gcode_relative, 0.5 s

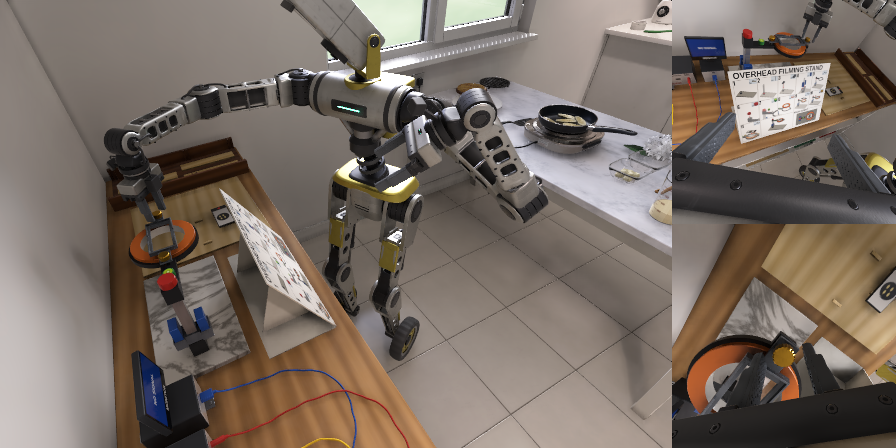R 584 -320 263, 0 0 -100, -91 -41 0, 44. L 328 237 446, 40 -70 -59, -84 -54 8, 110. Base. Camera 905 577 849, -60 -49 -64, -60 80 -5

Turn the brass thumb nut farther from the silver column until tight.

T1 G91 G1 X3.9 Y-1.3 Z-1.0 A0.0 B0.0 C0.0 S0.2
